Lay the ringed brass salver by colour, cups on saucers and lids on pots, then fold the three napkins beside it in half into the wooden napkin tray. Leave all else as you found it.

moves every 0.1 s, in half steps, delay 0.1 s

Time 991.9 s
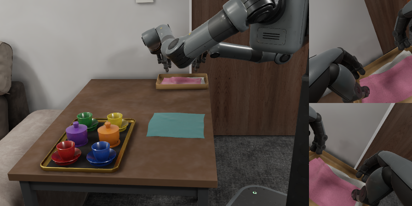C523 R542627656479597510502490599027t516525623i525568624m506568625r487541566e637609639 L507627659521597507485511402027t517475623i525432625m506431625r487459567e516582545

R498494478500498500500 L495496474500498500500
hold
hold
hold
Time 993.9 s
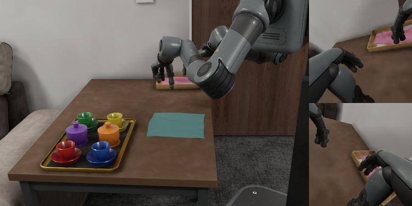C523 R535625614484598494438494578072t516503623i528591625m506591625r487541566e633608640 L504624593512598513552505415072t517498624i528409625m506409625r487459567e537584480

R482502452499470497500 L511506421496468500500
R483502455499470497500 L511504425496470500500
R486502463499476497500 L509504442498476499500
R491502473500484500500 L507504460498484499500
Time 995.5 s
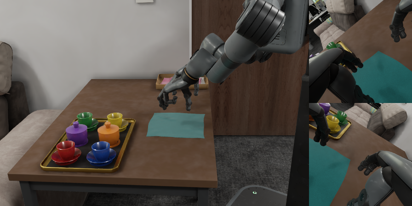C523 R523632577498599488402500522072t516503623i528591625m506591625r487541566e614604637 L512631541504599511595500468072t517498624i528409625m506409625r487459567e559541453

R485540454501484498500 L508540450496482499500
R492534471500490500500 L504536467498490499500
R497520486 L501522485
R499508497
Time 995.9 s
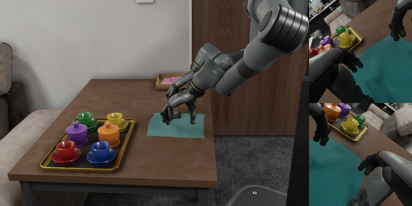C523 R520640567501599489400502509072t516503623i528591625m506591625r487541566e609604632 L514640530504599510598498481072t517498624i528409625m506409625r487459567e570545451

L502500501498500499500
L500500500
hold
R500510500501500498500 L498508499
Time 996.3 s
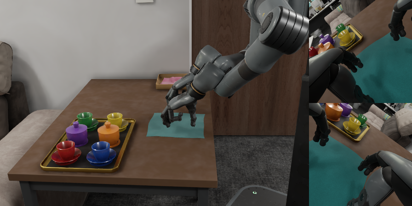C523 R519641566500599489400501509072t516503623i528591625m506591625r487541566e609604632 L514641529504599509598498481072t517498624i528409625m506409625r487459567e570545451

R500524500 L498520499
R500528500 L498526499
R500522500 L500524500e497518503
R500516500 L502516501e495510502
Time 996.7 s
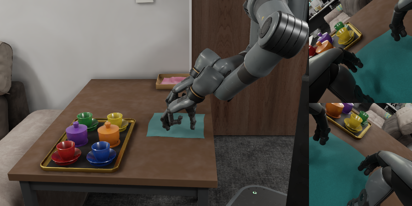C523 R519645566501599489400502509072t516503623i528591625m506591625r487541566e609604632 L514644529504599509598498481072t517498624i528409625m506409625r487459567e570549451

R500510500 L500508500
L500504500
hold
R500502500 Lm500499500
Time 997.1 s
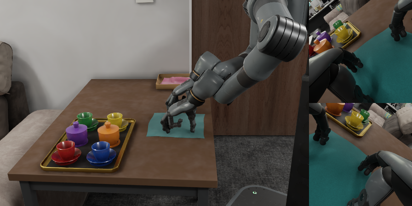C523 R519647566501599489400502509072t516503623i528591625m506591625r487541566e610604631 L514647529504599510598498481072t517498624i528409625m506410625r487459567e569550451

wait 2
L500502500
R500504500 L500504500m500499500
hold
R500506500 Lm500499500
hold
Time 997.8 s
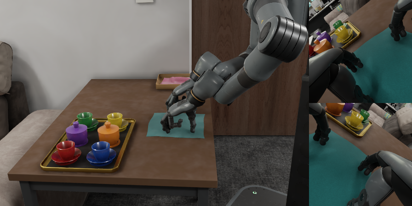C523 R519647566500599489400501509072t516503623i528591625m506591624r487541566e610605631 L514647529503599509598499481072t517498624i528409625m506409624r487459567e570551451

L498504499
hold
L500504500m500499500
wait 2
Rt501503500i500498500m500499500 Lm500501501
Rt501509500i499493500m500493500 Lt500494500i500505500m500507501
Rt500514500i499487500m500488500 Lt500489500i499511500m500512501
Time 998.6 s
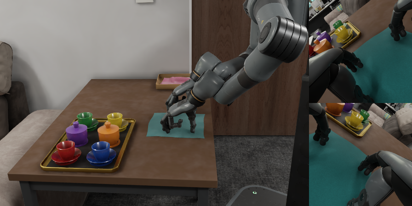C523 R519648566500599490400501509070t517504623i528590625m506591624r487541566e610605631 L514647529503600509598499481072t517498624i528410625m506409624r487459567e570551452

Rt500513500i499487500 Lt500489500m500512501
Rt500511500i499488500m500501500 Lt500489500i499510500m500512500
Rt500509500i499490500 Lt500490500i499512500m500498500
Rt500501500i500499500m500497500 Lt500491500
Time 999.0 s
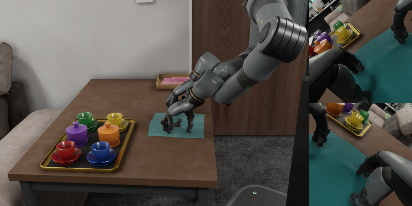C523 R519648566500599490400501509045t517519623i526575625m506586624r487541566e610605631 L513647529503600509598499481049t517485624i526422625m506417625r487459567e570551452

Rt501507499i500497499m500490500r500500498 Lt500492500
Rt501516496i500493498m500484498r500500497 Lt500499499i500502499m500505499
Rt502520495i499490498m500483498 Lt501492498i500506498m500511499r500500498
Rt501517495i499490498m500486498r500500497 Lt501484495i499510497m500515498r500500497
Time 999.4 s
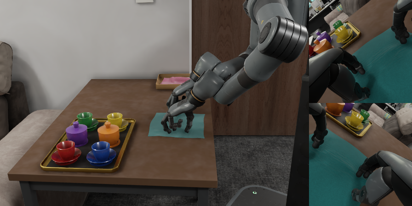C523 R519648566500599489400501509027t518530622i525568623m506578623r487541564e610605631 L514647529503599509598499481038t517478623i526430625m506415624r487459567e570551452

Rt501511497i499492499m500490499r500500497 Lt502480495i499511498m500515498
Rt498486504i500506502m500502502r500499504 Lt501484495i499509498m500512498r500500497
R500502500m500500503 Lt501491498i499507499m500508499r500500497
R500504500 L500502500t498516505i501489503m500501503r500500503
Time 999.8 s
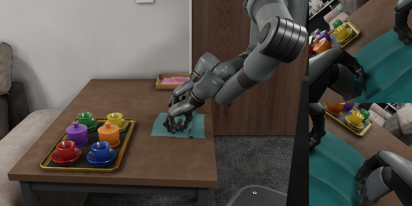C523 R519648566501599489400502509014t518536621i525564623m506568622r487540564e610605631 L514647529504599509598498481004t519458618i525442622m506432622r487459563e570551452

Rt500493502m500502503 Lm500498503
L499504502i501489502
L499506502m500496502r500500502
R500508500m500503502 Li500498500
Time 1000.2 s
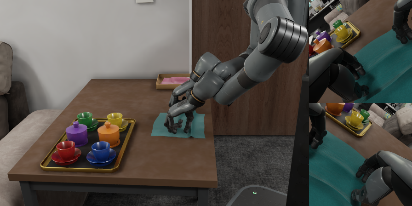C523 R519648566500599490400501509028t517524624i526569624m506567624r487540567e610605631 L514647529503600509598498481024t517473623i525432625m506434623r487459566e570551452

Rm500504502 L500506500t500503500m500495502
Lm500494502
R500506500 L500504500m500493503
Rm500505503 Lt500503500i500499500
Lt500501500m500493503
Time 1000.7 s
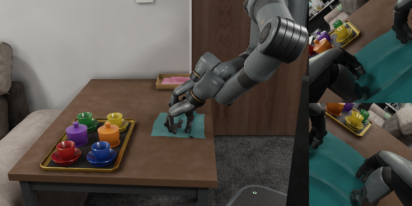C523 R519648566500599490400501509028t517524624i526569624m506568624r487540567e610605631 L514647529504600509598498481027t517476623i526431625m506433623r487460567e570551452

Rm500505503 Lm500492503
Rm500506502 Lt500499500
Lm500492503
L497506501
Rm500506502 Lm500491504
Lm500490504
R498506499500500500500m500506502 L497506501502500501500
R500508500500500504500m500507502 L498506499504500506500m500489504
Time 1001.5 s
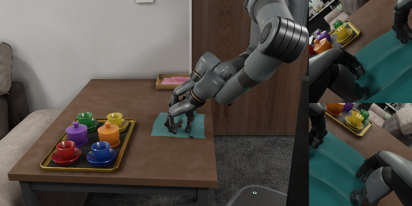C523 R520648566500599490400501509028t517524624i526569624m506568624r487540567e610605631 L514647529503600509598499481027t517476623i526431624m506433624r487460567e570551452

R500508500500498506500 L498506499504500506500
R499506502500498506500 L498504499502500505500
R497506501 Lm500489503
L498506499502500501500
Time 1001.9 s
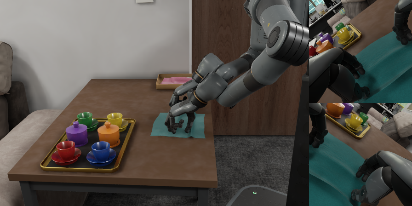C523 R520648566496599490400496508029t517524624i526569624m506571625r487540567e611605632 L514647529498599511598504481029t517476623i526431624m506430625r487460567e574553452

hold
Rt499500500m500503501
L496506500m500492502
R497508501501500503500m500502501 L496506500497502501500
R498508499502500505500 L497506501493502506500m500493501
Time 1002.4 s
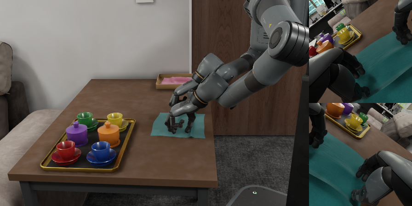C523 R520648566496599490400497508030t517524624i526569624m506571625r487540567e611605632 L515647529498599512598504481029t517476623i526431624m506429625r487460567e576554452

L497506501493502506500m500494501
R499508502m500499499 Lt500499500m500502499
R497508501502500501500t500501500m500497499 Lt501494499i500503499m500510497r500500498
R497508501m500497499 Lt501487498i500506499m500513496r500500497
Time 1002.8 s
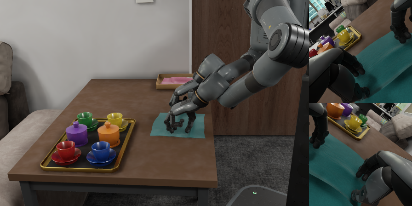C523 R520647566494599491400494508031t517524624i526569624m506573626r487540567e612605632 L515647529495600508598507480033t516476623i526431624m506424626r487460567e576555452

Lt502482496i499508498m500512496
Lt501500500i500498500m500499500r500500501
Lt500507502i500495502m500495502
Li501494502
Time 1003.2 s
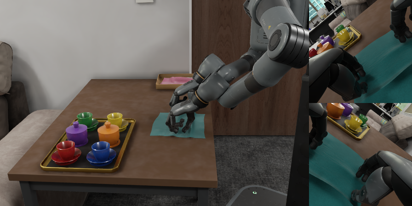C523 R520647566493599491400494508030t517524624i526569624m506570625r487540567e612605632 L514648529495600508598507480011t518465621i525437623m506437622r487460564e576555452

Rt500502499 Lt499511502r500500501
Lt499511502
Rt500503499 Lt499512502
Lt499512502
Rt500503500i500497500m500496499 Lt499503502i500504500m500503500
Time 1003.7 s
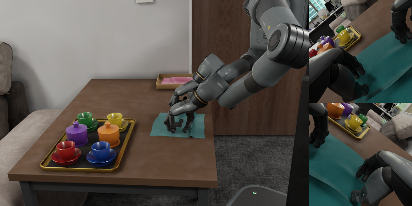C523 R520648566494599491400494508030t517523623i526569624m506570625r487540567e612605632 L514647529494600508598507479024t517471623i526431625m506431625r487460566e576555452

Rt500499500i500496500m500494499 Lt500499501i499506500m500505500
R499506502500500500500i500495500 L503506497501500498500t500498501i499506500m500505500
Ri500495500m500495500 Lt500497500i499506500m500505500
R497506501i500495500m500496500 Lt500497500i499506500m500505500
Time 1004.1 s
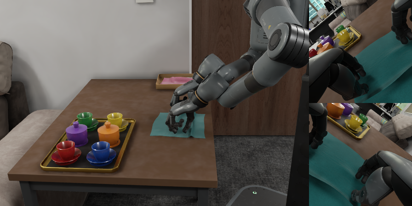C523 R520648566494599491400495508025t517524623i525565625m506564624r487540567e612605632 L514647529495600509598507479016t517469624i525437625m506436625r487460566e576555452

R497508501i500495500m500496500 Lt500496500i499506500m500505500
Ri500495500m500496500 Li499507500m500505500
Rt500499501i500495500m500496500 L496506499t500495500i499507500m500505500
Ri500495500m500496500 Lt500495500i499507500m500505500
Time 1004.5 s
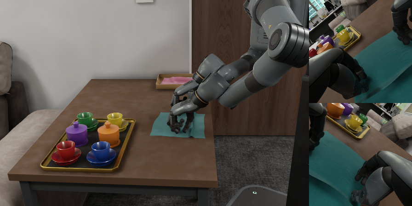C523 R520648566494599491400494508020t517523623i525559625m506560624r487540567e612605632 L515647529495600509598506479008t517467624i524444625m506442625r487460566e576555452

Ri500495500m500495500 Lt500494500i499508499m500505500
Ri500495500m500495500 Lt500492499m500506499
Ri499494500m500495500 Lt500496499m500506500
Ri499494499m500495500 Lm500505500
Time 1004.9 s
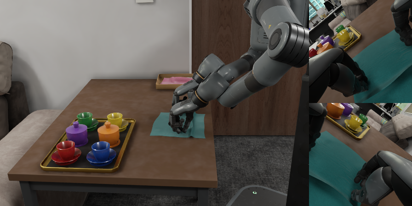C523 R520648566494599491400494508014t517524623i524554625m506554624r487540567e612605632 L515647529496600509598506479000t517466625i524452624m506448624r487460566e576555452

Ri500495499m500495500 L494506498t500493499i500499501m500500499
Rm500495500 Lt501486496i500502499m500501498r500500499
R500508500t500510499i500497499m500497498r500500499 Lt502478493i499506497m500505496r500500497
R500508500t501520496i499492497m500494496r500500497 Lt503472489i499512495m500509495
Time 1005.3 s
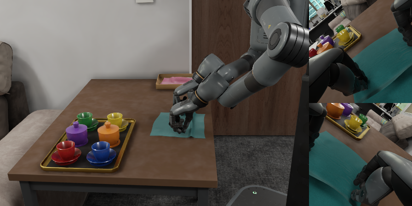C523 R519647566494599491400494508010t517523624i524548624m506550625r487540567e612605632 L515647529496600509598506479000t516463624i524452624m506451623r487460566e576555452

Rt502528492i499489495m500491494 Lr500500497
Rt502525492i499490495m500492495r500500497 Lr500500497
Rm500492496r500500497 Lm500507496r500500497
Rr500500497 Lt504475489r500500497
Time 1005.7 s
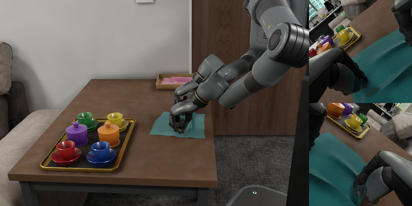C523 R520648566494599491400494508000t517535622i523544623m506546622r487540564e612605632 L514647529495600509598506479000t515460624i524452624m506453622r487460562e576555452

Rr500500497 Lr500500497
Rt502518494m500492496r500500497
Lr500499498
Rr500501497 Lr500499498
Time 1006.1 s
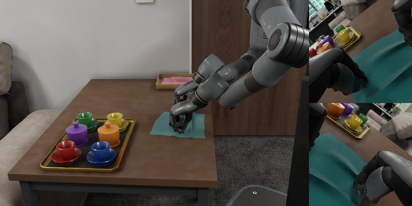C523 R520648566493599491400494508000t517536622i523545623m506545623r487540559e612605632 L514647529495600509598506479000t515460624i524452624m506453622r487459559e576555452

Rm500491496
Rt502518493 Lr500499499
Rm500491495r500501499 Lr500499499
Rt502518493 Lr500499499
Rr500502499
hold
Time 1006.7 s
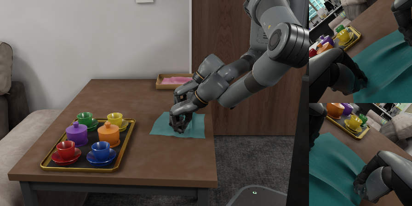C523 R520648566493599491400494508000t517536622i523545623m506544623r486542557e612605632 L514647529495600509598506479000t515460624i524452624m506453622r486457556e576555452

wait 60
R500498500i499491496m500492495 L498496499t504476490m500506497
R500492500t501508497i500501500m500503499r500499502 L498488499t503488495i500500499m500497500r500501502
R500486500t501489501i502523504m500518501r500497506 L498484499t502511500i502481502m500482502r500501505
R500482500500502500500t501476502i503534502m500540505r500498506 L499484497500502500500t502525500i503468501m500471502r500500507
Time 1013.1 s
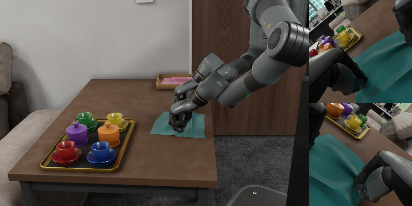C523 R520647566494599491400495508000t517538621i524548624m506544622r487542557e612605632 L514646529495600508598506480000t516460623i524451624m506451622r487458557e576554452

R502486501501502498500t500474502i503531500m500532503r500499505 L498484499498504499500t501528501i503471500r500500507
R503490499503502497500m500522500r500500506 L498490499497506497500t500522500i502482499m500480501r500501505
R501492498503504497500 L496494499499506497500i501492499r500502504
R501494498503504497500 L497494497498506499500m500494500
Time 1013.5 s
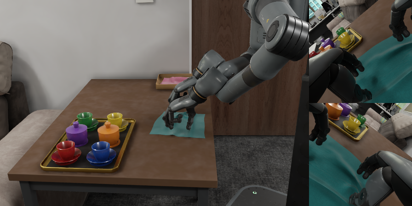C523 R520644566495600493401496510051t517513623i527580625m506580625r487540565e611605632 L513643529497600507597505476048t517486624i526421625m506422625r487459565e574550451

Ri500501500 L497496497496506499500
R504500500501502496500 L496498499496506499500
R502502501501504496500 L496502499499504497500
R500502500 L497504497499504497500
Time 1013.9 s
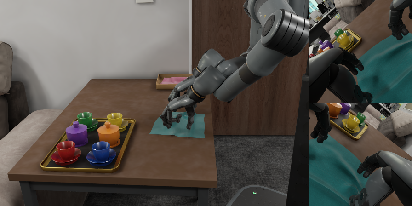C523 R521643566497600494401498512054t517511623i527582625m506582624r487540567e610605630 L513642528498600506596503472054t517489623i527418625m506418625r487460567e571547451

R502504501503502499500 L499504497498504499500
R502504501503502499500 L500504500
R503504499501502498500 L500504500500502500500
R501506498 L498506499
